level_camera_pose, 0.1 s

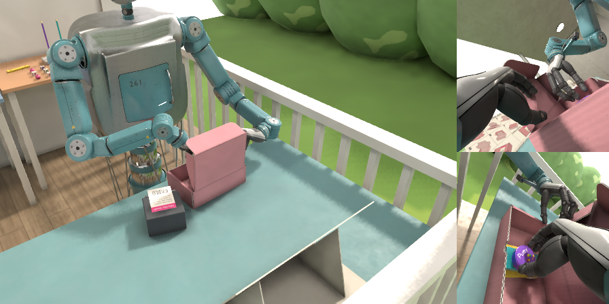R -110 794 1123, 7 100 1, 98 -7 19, 40, tips 14 16 125, 21 71 125, 4 71 125. L 7 751 1138, -54 51 -67, 32 86 39, 43, tips 15 -18 125, 21 -76 126, 4 -77 125. Base. Camera 1628, -1 55 84, 100 2 0
R473698531507600501598493519040t500500500i500500500m500500500 L502688535446551433532586539043t500500500i500500500m500500500 B500500500

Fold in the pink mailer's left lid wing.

R469693531513599501598487513044t501500499i500504500m500503500 L507688543452550428528587542047t500501500i500499500m500497500
